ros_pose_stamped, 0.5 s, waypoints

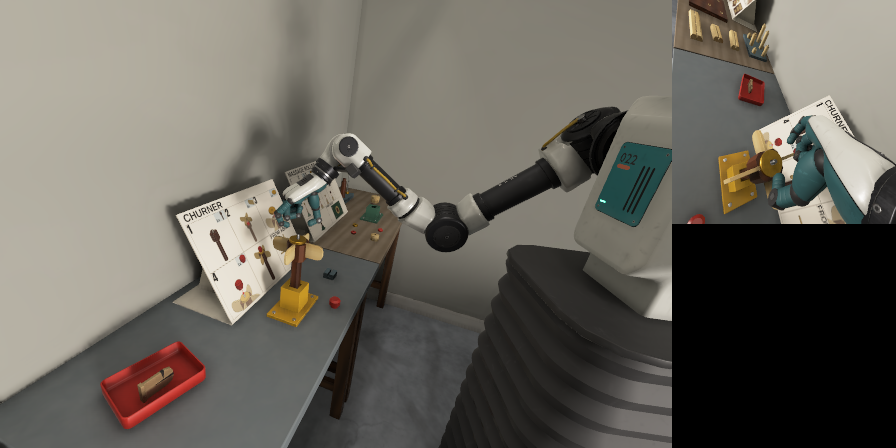R 593 -239 244, 1 2 -100, 86 51 2, 30, tips 16 15 107, 16 78 107, 6 44 69, -10 41 61, -22 40 55. Base. Camera 475 472 563, 3 -92 -38, -99 -8 11
pose: {position: {x: 0.5926, y: -0.2390, z: 0.2439}, orientation: {x: 0.494, y: 0.869, z: 0.009, w: 0.001}}
gripper: {position: 0.0301}
thumb: {thumb_x: 0.0159, thumb_y: 0.0155, thumb_z: 0.1073}
index: {index_x: 0.0165, index_y: 0.0776, index_z: 0.1072}
middle: {middle_x: 0.0060, middle_y: 0.0436, middle_z: 0.0691}
ring: {ring_x: -0.0098, ring_y: 0.0406, ring_z: 0.0611}
little: {little_x: -0.0218, little_y: 0.0398, little_z: 0.0552}
base: {forward: 0.0000, left: 0.0000, turn_left: 0.000}

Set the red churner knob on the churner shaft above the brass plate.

pose: {position: {x: 0.5924, y: -0.2390, z: 0.2483}, orientation: {x: 0.494, y: 0.869, z: 0.009, w: 0.000}}
gripper: {position: 0.0306}
thumb: {thumb_x: 0.0152, thumb_y: 0.0149, thumb_z: 0.1070}
index: {index_x: 0.0155, index_y: 0.0786, index_z: 0.1082}
middle: {middle_x: 0.0060, middle_y: 0.0436, middle_z: 0.0737}
ring: {ring_x: -0.0098, ring_y: 0.0405, ring_z: 0.0663}
little: {little_x: -0.0211, little_y: 0.0391, little_z: 0.0591}
base: {forward: -0.0003, left: -0.0004, turn_left: 0.000}
